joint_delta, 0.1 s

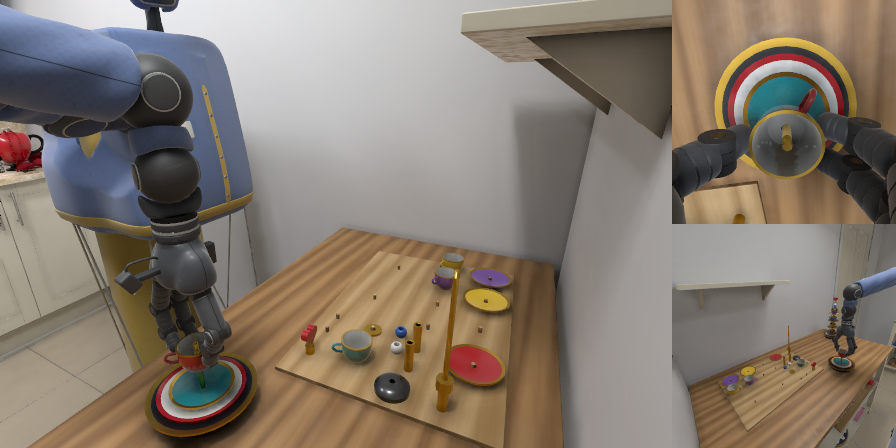R joints 120 61 -127 135 -74 3 -14, 531 -352 116, 0 -1 -100, -99 11 0, 47, tips 0 -35 176, 15 35 178, -15 35 177. Torso joints 663. Base. Camera 954 -623 475, -50 79 -35, 85 53 -1

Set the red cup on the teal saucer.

R471499490494519467494485t500508498i500493499m500494499 B500500500
